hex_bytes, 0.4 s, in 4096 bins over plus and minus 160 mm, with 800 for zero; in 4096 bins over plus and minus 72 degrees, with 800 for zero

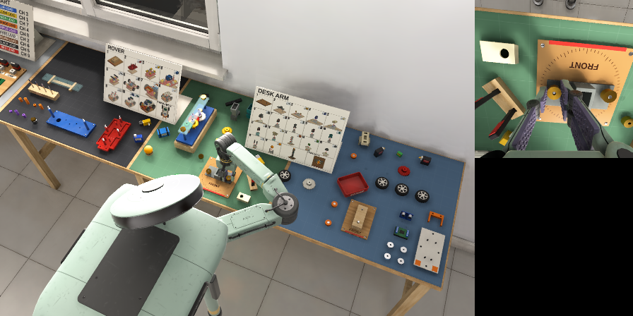R -91 1631 1046, 0 100 0, -94 0 33, 23. Base. Camera 1669, -3 82 57, 100 3 0

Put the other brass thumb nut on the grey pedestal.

7F97FD7F58047FECF4E61800800800
